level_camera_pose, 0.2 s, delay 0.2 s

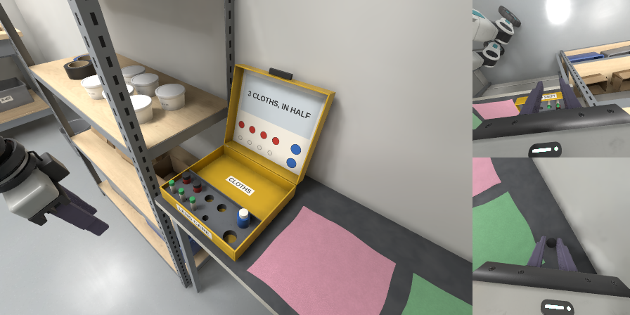R 589 504 116, -8 93 37, 98 0 20, 28. L -279 386 256, 18 97 19, -74 0 67, 43. Base. Head 3 41. Camera 551, 0 66 75, 100 0 0
R647626279492593537598500520028 L430597314518597519426500567043 B500500500 E500500

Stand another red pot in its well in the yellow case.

R647625279492593537598500520021
